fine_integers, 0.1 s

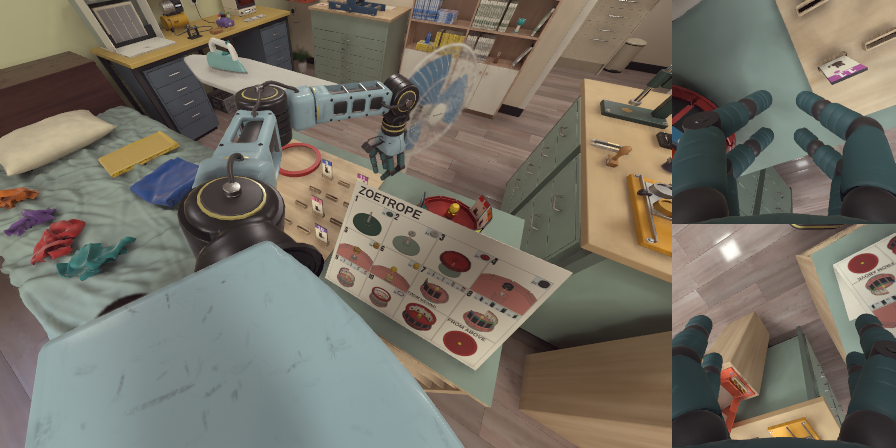R 418 -215 355, 0 0 -100, 0 100 0, 112, tips 19 -66 131, 19 66 131, -19 66 131, -19 -66 131. L 497 444 161, 1 -1 -100, 1 100 -1, 18, tips 18 17 131, 19 -17 131, -19 -17 131, -19 17 131. Base. Head 59 54. Camera 92 63 623, 30 50 -81, 85 -52 0
41781,-21499,35547,5,-31395,19,11170,1858,-6585,13116,1857,6570,13121,-1857,6570,13121,-1857,-6570,13121,49706,44424,16146,79,31272,-212,1826,1841,1716,13079,1857,-1729,13142,-1857,-1691,13127,-1857,1703,13093,0,0,0,10233,9422

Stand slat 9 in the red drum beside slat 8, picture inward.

41779,-21507,35546,5,-31397,13,11170,1858,-6583,13117,1857,6567,13123,-1857,6567,13122,-1857,-6567,13122,47902,49068,15356,3898,31085,-65,1830,1840,1721,13076,1857,-1719,13146,-1857,-1760,13118,-1857,1711,13088,15,-8,4,10212,9413
